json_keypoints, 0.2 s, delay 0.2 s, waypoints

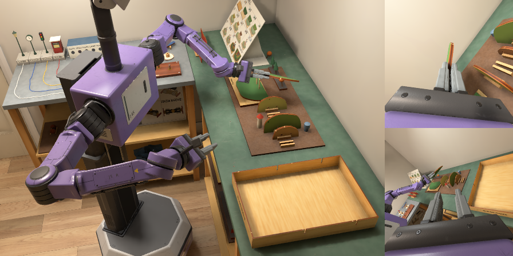R 505 -215 1215, 32 90 -30, 81 -42 -40, 30. L 530 452 1031, 95 25 -18, -2 -52 -85, 7. Base. Camera 832 -1015 2053, -32 67 -67, 92 38 -6
{"right": {"points": [466.6, -322.6, 1251.3, 484.4, -204.3, 1224.8, 524.7, -225.2, 1204.9]}, "left": {"points": [415.8, 422.6, 1052.5, 529.7, 445.3, 1019.7, 530.3, 459.6, 1043.2]}, "base": [0.0, 0.0, 0.000]}

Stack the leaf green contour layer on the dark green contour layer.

{"right": {"points": [466.5, -321.8, 1252.3, 484.6, -203.7, 1225.0, 524.8, -224.9, 1205.2]}, "left": {"points": [329.0, 481.8, 999.4, 447.7, 491.8, 981.8, 448.4, 497.3, 1001.1]}}
